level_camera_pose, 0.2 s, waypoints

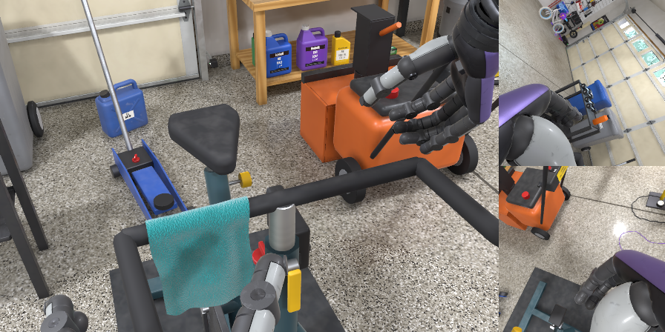R 248 493 848, -72 65 24, 69 64 34, 76, tips 26 29 218, 37 129 219, 7 133 219, -22 133 213, -48 157 191. L -92 361 293, -4 -6 100, 97 -25 3, 168, tips 26 19 216, 37 -182 218, 7 -183 219, -22 -184 213, -49 -181 180. Camera 1453, -2 59 81, 100 4 0
R562623462428565524569564534076t500500500i500500500m500500500r500500500l500500500 L477590323496494600597475503168t500500500i500500500m500500500r500500500l500500500

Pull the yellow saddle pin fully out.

R560633468424562519565573522061t500508500i500495500m500488500r500488500l499489500 L477590323495494600597475503168
